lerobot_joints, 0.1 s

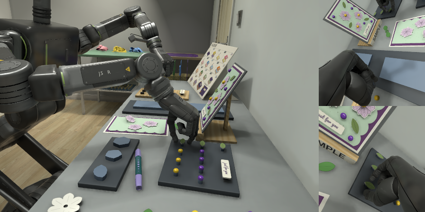R joints 88 38 -75 80 57 -66 39, 670 -206 30, 0 0 -100, 100 9 0, 12, tips 15 28 124, 15 66 126, 6 43 74, -10 40 66, -22 39 60. L joints 136 47 -124 116 88 -42 35, 503 138 113, 0 -1 -100, -82 57 0, 0, tips 21 -44 80, 18 -46 124, 7 -44 75, -10 -40 66, -22 -39 60. Torso joints 179. Base. Camera 763 -785 325, -26 91 -32, 96 28 3
{"right_j1.pos": 88.0, "right_j2.pos": 38.2, "right_j3.pos": -75.1, "right_j4.pos": 80.4, "right_j5.pos": 57.0, "right_j6.pos": -66.0, "right_j7.pos": 39.0, "right_grip.pos": 12, "right_thumb_x.pos": 14.9, "right_thumb_y.pos": 27.9, "right_thumb_z.pos": 124.4, "right_index_x.pos": 14.9, "right_index_y.pos": 65.9, "right_index_z.pos": 125.6, "right_middle_x.pos": 6.2, "right_middle_y.pos": 43.4, "right_middle_z.pos": 74.1, "right_ring_x.pos": -9.7, "right_ring_y.pos": 40.3, "right_ring_z.pos": 65.8, "right_little_x.pos": -21.7, "right_little_y.pos": 39.0, "right_little_z.pos": 59.6, "left_j1.pos": 136.1, "left_j2.pos": 47.3, "left_j3.pos": -124.0, "left_j4.pos": 115.8, "left_j5.pos": 88.3, "left_j6.pos": -42.2, "left_j7.pos": 35.4, "left_grip.pos": 0, "left_thumb_x.pos": 20.7, "left_thumb_y.pos": -44.0, "left_thumb_z.pos": 80.4, "left_index_x.pos": 17.7, "left_index_y.pos": -45.6, "left_index_z.pos": 123.7, "left_middle_x.pos": 6.7, "left_middle_y.pos": -43.6, "left_middle_z.pos": 74.8, "left_ring_x.pos": -9.9, "left_ring_y.pos": -39.9, "left_ring_z.pos": 66.3, "left_little_x.pos": -22.4, "left_little_y.pos": -38.6, "left_little_z.pos": 59.7, "t1.pos": 178.8, "forward.pos": 0.0, "left.pos": 0.0, "turn_left.pos": 0.0}

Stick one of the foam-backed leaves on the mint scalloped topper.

{"right_j1.pos": 88.0, "right_j2.pos": 38.2, "right_j3.pos": -75.1, "right_j4.pos": 80.3, "right_j5.pos": 57.0, "right_j6.pos": -66.0, "right_j7.pos": 39.0, "right_grip.pos": 8, "right_thumb_x.pos": 14.9, "right_thumb_y.pos": 31.9, "right_thumb_z.pos": 124.4, "right_index_x.pos": 15.4, "right_index_y.pos": 61.4, "right_index_z.pos": 125.6, "right_middle_x.pos": 6.0, "right_middle_y.pos": 43.7, "right_middle_z.pos": 73.4, "right_ring_x.pos": -9.8, "right_ring_y.pos": 40.8, "right_ring_z.pos": 65.9, "right_little_x.pos": -21.1, "right_little_y.pos": 38.4, "right_little_z.pos": 59.4, "left_j1.pos": 136.0, "left_j2.pos": 47.3, "left_j3.pos": -124.0, "left_j4.pos": 115.8, "left_j5.pos": 88.3, "left_j6.pos": -42.2, "left_j7.pos": 35.4, "left_grip.pos": 0, "left_thumb_x.pos": 20.7, "left_thumb_y.pos": -44.5, "left_thumb_z.pos": 80.5, "left_index_x.pos": 17.3, "left_index_y.pos": -47.6, "left_index_z.pos": 124.3, "left_middle_x.pos": 6.7, "left_middle_y.pos": -43.7, "left_middle_z.pos": 74.9, "left_ring_x.pos": -9.9, "left_ring_y.pos": -39.8, "left_ring_z.pos": 66.3, "left_little_x.pos": -22.4, "left_little_y.pos": -38.3, "left_little_z.pos": 59.5, "t1.pos": 178.8, "forward.pos": -0.1, "left.pos": -0.2, "turn_left.pos": 0.0}
